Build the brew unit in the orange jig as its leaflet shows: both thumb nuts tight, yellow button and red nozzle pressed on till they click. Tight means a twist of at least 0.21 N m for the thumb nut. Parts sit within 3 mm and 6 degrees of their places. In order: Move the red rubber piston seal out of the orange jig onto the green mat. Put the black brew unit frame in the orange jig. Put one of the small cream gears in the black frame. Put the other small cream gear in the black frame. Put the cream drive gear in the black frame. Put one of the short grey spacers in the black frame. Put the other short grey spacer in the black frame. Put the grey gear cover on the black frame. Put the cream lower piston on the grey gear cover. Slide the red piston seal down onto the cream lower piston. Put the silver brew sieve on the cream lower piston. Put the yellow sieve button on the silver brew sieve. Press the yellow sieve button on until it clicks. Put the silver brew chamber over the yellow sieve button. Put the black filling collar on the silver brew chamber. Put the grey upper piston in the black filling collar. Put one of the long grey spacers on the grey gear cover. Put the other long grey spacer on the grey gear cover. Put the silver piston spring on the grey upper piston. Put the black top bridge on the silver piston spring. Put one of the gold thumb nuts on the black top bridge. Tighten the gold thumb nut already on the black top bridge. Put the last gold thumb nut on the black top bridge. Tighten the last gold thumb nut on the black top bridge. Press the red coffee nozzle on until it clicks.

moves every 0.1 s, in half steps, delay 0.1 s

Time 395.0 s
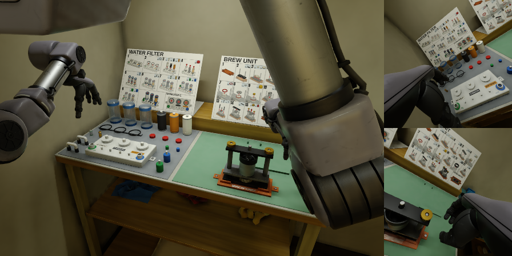C528 R578605401493600502549502587027t515527624i523570625m505568625r489540566l473538559e549540300 L413583442500600500482500402096t515512623i526395624m505394625r484394622l460398603e412554341

R577546454502500509500
R574546456502500509500
R575548455504500510500
R577548454504500510500
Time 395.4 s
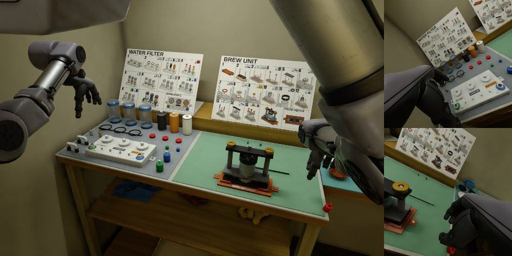C528 R595615391485599504548504588030t515525624i523570625m505569625r489540567l473538559e558533301 L413583442500600500482500402096t515512623i526395624m505394625r484394622l460398603e412554341

R571546456502500509500
R558548466501500507500
R542546475500500506500
R519528488
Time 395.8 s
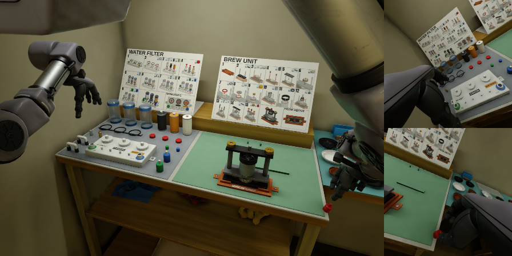C528 R609626382479598506548505588030t515524624i523570625m505569625r489540567l473538559e562532309 L413583442500600500482500402096t515512623i526395624m505394625r484394622l460398603e412554341

hold
R500502500
hold
R497502503
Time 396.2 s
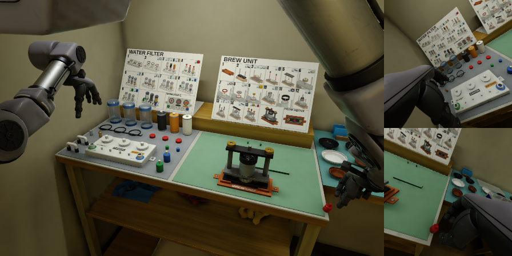C528 R610628381478597506548505588030t515524624i523570625m505569625r489540567l473538559e562533311 L413583442500600500482500402096t515512623i526395624m505394625r484394622l460398603e412554341

R488512508503502500500
R480524513506502500500
R481528512506500500500
R488528505
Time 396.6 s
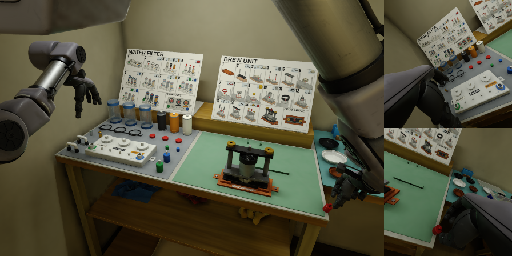C528 R607632384478597509548503587030t515524624i523570625m505569625r489540567l473538559e560536314 L413583442500600500482500402096t515512623i526395624m505394625r484394622l460398603e412554341

R494528503500500500500
R494526503
R496516501
R500506500
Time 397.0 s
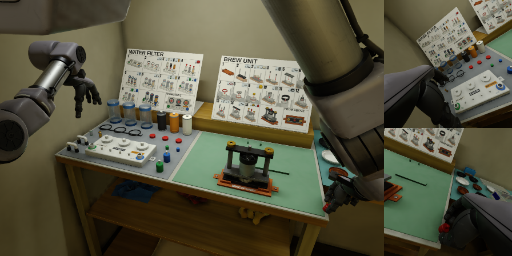C528 R606637384478597509548503587030t515524624i523570625m505569625r489540567l473538559e558538319 L413583442500600500482500402096t515512623i526395624m505394625r484394622l460398603e412554341

hold
R500502500
Rt500501500m500499500
Rt500504500i500497500m500495500
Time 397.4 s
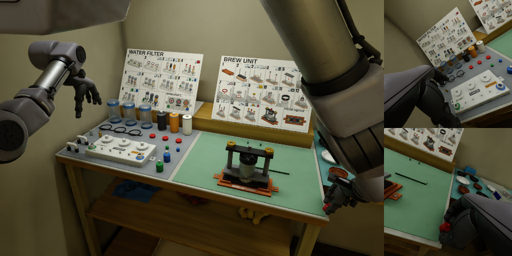C528 R606638384478597509548503587030t515524624i523570625m505569625r489540567l473538559e558538319 L413583442500600500482500402096t515512623i526395624m505394625r484394622l460398603e412554341

hold
Rt500504500i500496500m500495500
Rt500503500i500497500m500495500
Rt500503500i500497500m500495500
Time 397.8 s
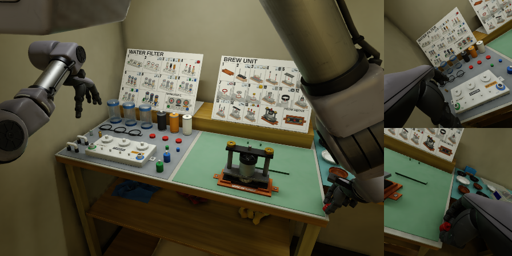C528 R606638384478597509548503587021t515529624i522566625m505563625r489540567l473538559e558538319 L413583442500600500482500402096t515512623i526395624m505394625r484394622l460398603e412554341

Rt500503500i500496500m500495500
Rt500503500m500495500
Rt500498500i500496500m500501500
Ri500496500m500501499
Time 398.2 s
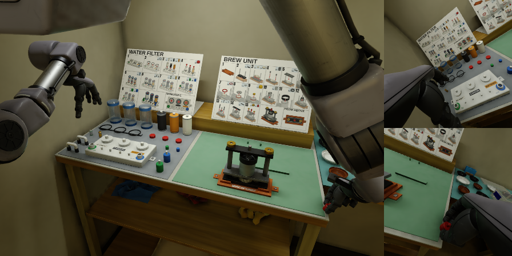C528 R606638384478597509548503587015t515530624i522562625m505559626r489540567l473538559e558538319 L413583442500600500482500402096t515512623i526395624m505394625r484394622l460398603e412554341

Rt500501500i500501500m500498499
Rt500509498i500498499m500494498r500500498
Rt501514497i500496499m500493498r500500497l500500497
Rt501510497i500497499r500500497
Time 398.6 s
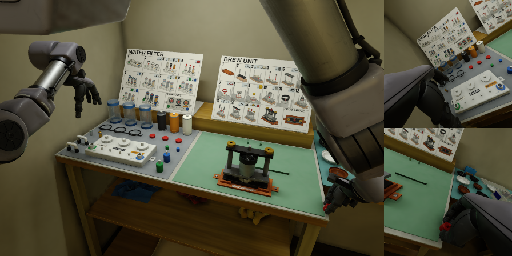C528 R606638384478597509548503587014t515531624i522561625m505558625r489540565l473538559e558538319 L413583442500600500482500402096t515512623i526395624m505394625r484394622l460398603e412554341

Rt501511497i500495498m500493497r500500497
Rt501513496i500494498m500492497r500500497l500500498
Rt500514496r500500497l500500498
Rr500500497l500500498
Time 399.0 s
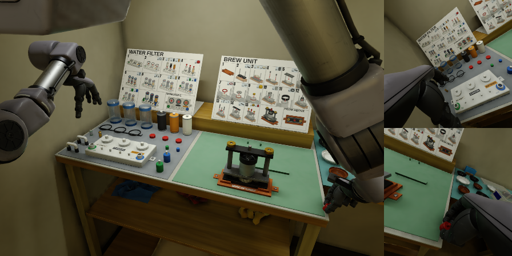C528 R606638384478597509548503587012t516532624i522561625m505558625r489540561l473538555e558538319 L413583442500600500482500402096t515512623i526395624m505394625r484394622l460398603e412554341

Rt501515495i500494498m500492496r500501497l500501498
R500496500i499493498r500501497l500501498
R501476499t501515495m500491496l500501498
R501454499t501516495r500501498
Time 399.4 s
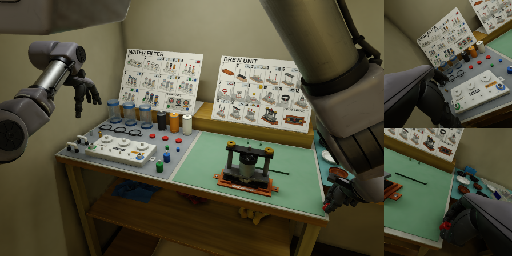C528 R606637384478597509548503587012t516532624i522561625m505558625r488541557l473539553e558537317 L413583442500600500482500402096t515512623i526395624m505394625r484394622l460398603e412554341

R486434508499500499500l500501499
R465420521499500496500t501518494i499491497m500490495r500501499
R448418529499500496500t501519494m500489495l500501499
R442420532499500496500
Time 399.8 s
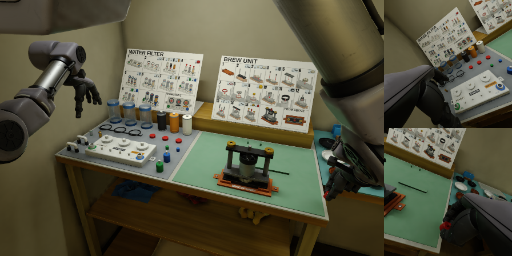C528 R601622387480598507548503587012t515532624i522560625m505557625r488542556l472540551e560533302 L413583442500600500482500402096t515512623i526395624m505394625r484394622l460398603e412554341

R442422532499500493500
R441420533499500493500
R438422536497500494500
R438430536497500494500
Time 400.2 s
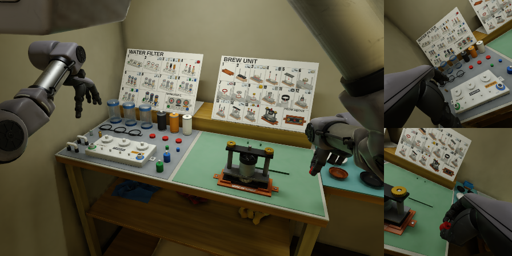C528 R589604393485599506549502587012t515532624i522560625m505557625r488543556l472540551e560529295 L413583442500600500482500402096t515512623i526395624m505394625r484394622l460398603e412554341

R428440540497500494500
R422454542496500493500
R415470549496498490500
R410488550496498490500
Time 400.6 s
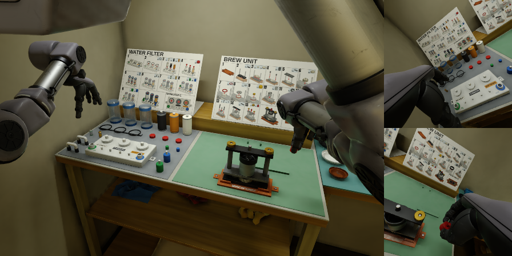C528 R573592402491600504549501587012t515532624i522560625m505557625r488543556l472540551e548541300 L413583442500600500482500402096t515512623i526395624m505394625r484394622l460398603e413554341

R407504550496500490500
R410512550495500491500
R426524541496500493500
R449528528497500494500
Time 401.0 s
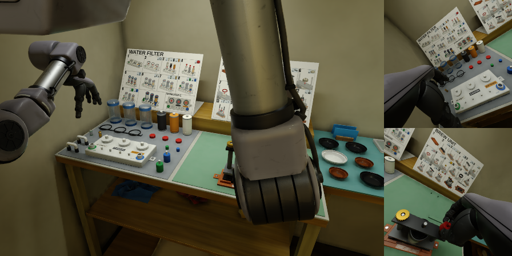C528 R554593413498600501549500587012t515532624i522560625m505557625r488543556l472540551e518554314 L413583442500600500482500402096t515512623i526395624m505394625r484394622l460398603e413554341

R474520513
R491508505
hold
hold
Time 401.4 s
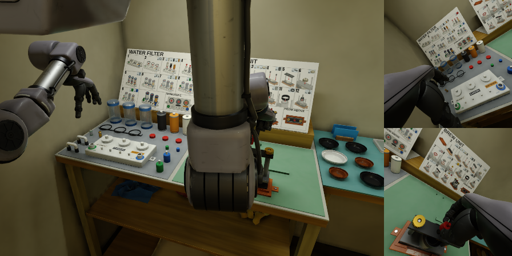C528 R549597415500600500549500587012t515532624i522560625m505557625r488543556l472540551e512555317 L413583442500600500482500402096t515512623i526395624m505394625r484394622l460398603e412554341

hold
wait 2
R501502499
hold
hold
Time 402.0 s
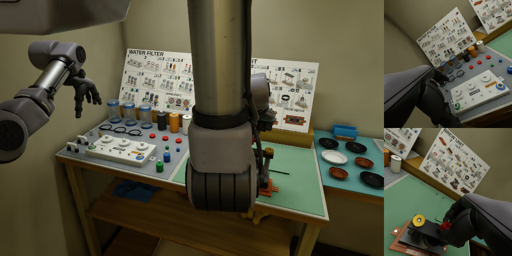C528 R549597415500600500549500587012t515532624i522560625m505557625r488543556l472540551e512555317 L413583442500600500482500402096t515512623i526395624m505394625r484394622l460398603e412554341

hold
R500506500501498499500
R500512497503498497500
R499514496503500497500
R499512499
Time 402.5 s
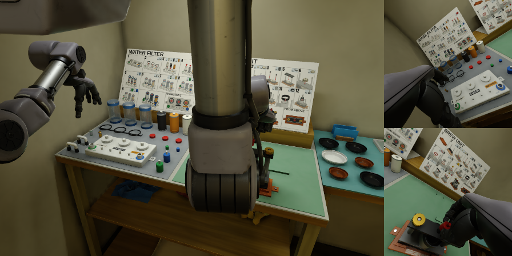C528 R549599415501600501548498588012t515532624i522560625m505557625r488543556l472540551e512555315 L413583442500600500482500402096t515512623i526395624m505394625r484394622l460398603e412554341

hold
hold
hold
R500508500t502527489i499487495m500485492
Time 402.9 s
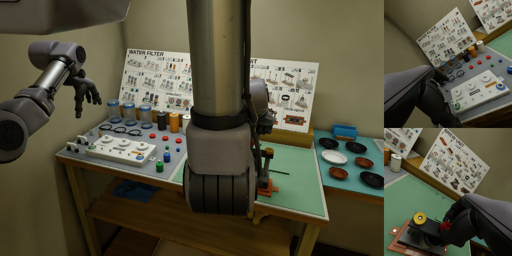C528 R549600415502600502548497587011t515532624i522560625m505557625r488543556l472540551e511555315 L413583442500600500482500402096t515512623i526395624m505394625r484394622l460398603e412554341

R500512500t503530487i499485494m500484491
R499514499t503531486i499484494m500483490
R499514496m500483491
R499514496
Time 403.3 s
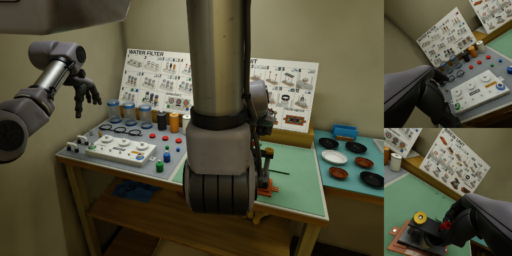C528 R549601415502600502548497587010t515533624i522560625m505556624r488543556l472540551e511555315 L413583442500600500482500402096t515512623i526395624m505394625r484394622l460398603e412554341

R499516496
R497518497
R497520494
R497522494
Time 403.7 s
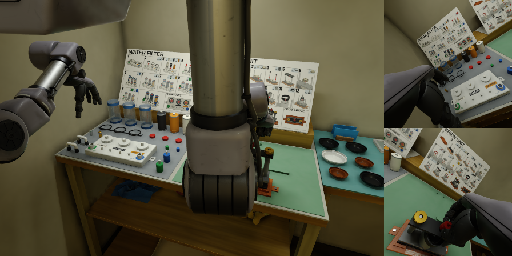C528 R549602415502600502548497587010t515533624i522559625m505556624r488543556l472540551e511555315 L413583442500600500482500402096t515512623i526395624m505394625r484394622l460398603e412554341

R497520494
hold
hold
R497518494
hold
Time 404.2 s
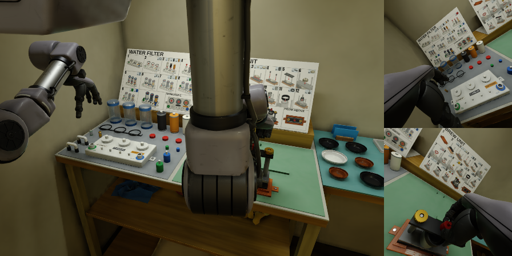C528 R549603415502600503548497587009t514533624i522559625m505555624r488543556l472540551e511555315 L413583442500600500482500402096t515512623i526395624m505394625r484394622l460398603e412554341

Rt505532486m500485493
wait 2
R496512496
R497508497
R499504499
R500502500
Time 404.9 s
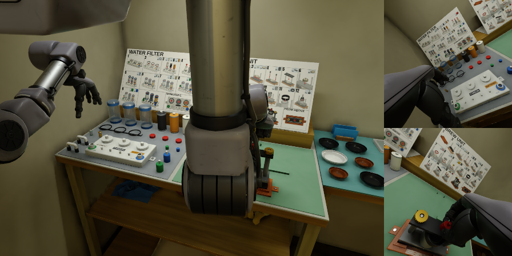C528 R549603415502600502548497587009t514533624i522559625m505555624r488543556l472540551e511555315 L413583442500600500482500402096t515512623i526395624m505394625r484394622l460398603e412554341

R500500500
Rt503525491i499489496m500489495
Rt501509498i500496499m500496499
Rt500499500i500500499m500500499
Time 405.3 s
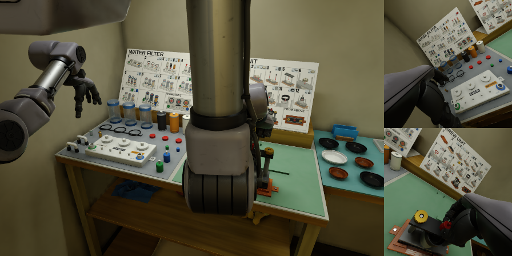C528 R549602415502600502548497587011t515532624i522560625m505556625r488543556l472540551e511555316 L413583442500600500482500402096t515512623i526395624m505394625r484394622l460398603e412554341

Ri500501500m500500499
Rt500500499i500501500m500501499
Ri500501500m500501500
Rt500498499i500503500m500503500
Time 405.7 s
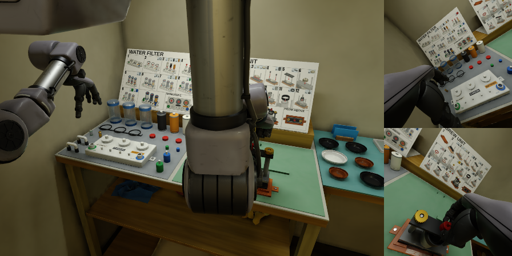C528 R549603415502600502548498587015t515530624i522561625m505557624r488543556l472540551e511555316 L413583442500600500482500402096t515512623i526395624m505394625r484394622l460398603e412554341

Rt500495500i501507500m500510501r500499503l500499502
Rt500491501i501510501m500514501r500498506l500499504
Rt500492501i501509501m500512501r500498506l500499505
Rt500496500m500506500r500499506l500499505
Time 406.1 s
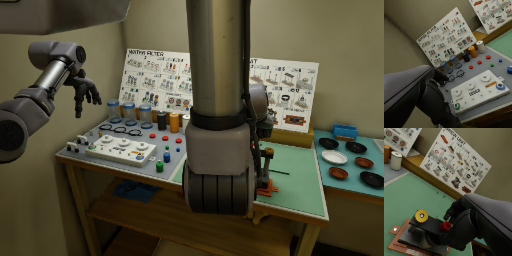C528 R549603415502600502548498587034t515522624i523571626m505571625r489541561l473539555e511555316 L413583442500600500482500402096t515512623i526395624m505394625r484394622l460398603e412554341

Ri500501500l500499504
Rr500500503l500499503
hold
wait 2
R501470499
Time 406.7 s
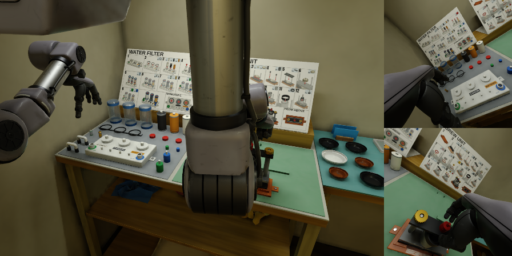C528 R549603415502600502548498587037t515521624i523573626m505573625r489540566l473538559e511555316 L413583442500600500482500402096t515512623i526395624m505394625r484394622l460398603e412554341

R506440495t500498500i500502500m500502500
R526436481t500494500i501505500m500506500
R548446464t500491500i501509500m500509500
R564456452t500490500i501509500m500509500
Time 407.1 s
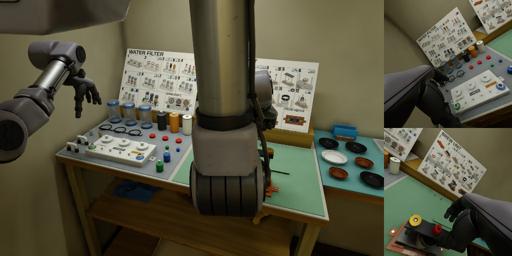C528 R553592412502600502548497587044t515517624i523576626m505577625r489540566l473538559e521553311 L413583442500600500482500402096t515512623i526395624m505394625r484394622l460398603e412554341

R567462449
R557470456
R542476469
R523488484
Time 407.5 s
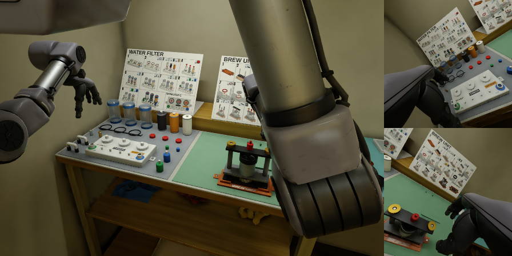C528 R566584402502600502548498587060t515509624i524584626m505584625r489540566l473538559e545541298 L413583442500600500482500402096t515512623i526395624m505394625r484394622l460398603e412554341

R507498496
hold
R500500500
hold
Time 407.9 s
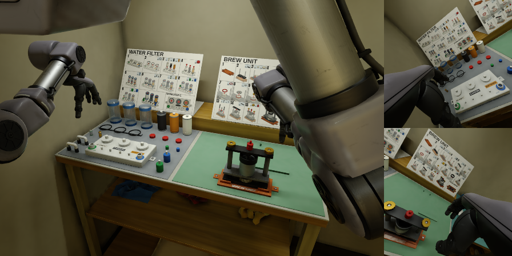C528 R568583401502600502548498587060t515509624i524584626m505584625r489540566l473538559e547540297 L413583442500600500482500402096t515512623i526395624m505394625r484394622l460398603e412554341

hold
hold
hold
hold
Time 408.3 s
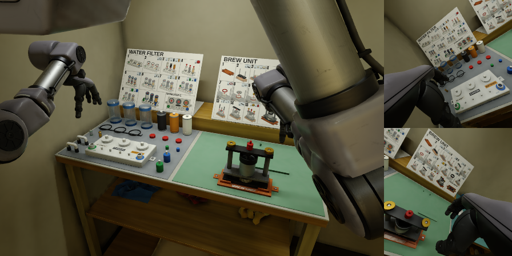C528 R568583401502600502548498587060t515509624i524584626m505584625r489540566l473538559e547540297 L413583442500600500482500402096t515512623i526395624m505394625r484394622l460398603e412554341

hold
hold
hold
hold
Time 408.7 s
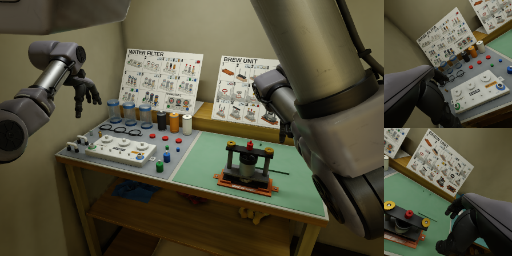C528 R568583401502600502548498587060t515509624i524584626m505584625r489540566l473538559e547540297 L413583442500600500482500402096t515512623i526395624m505394625r484394622l460398603e412554341

done
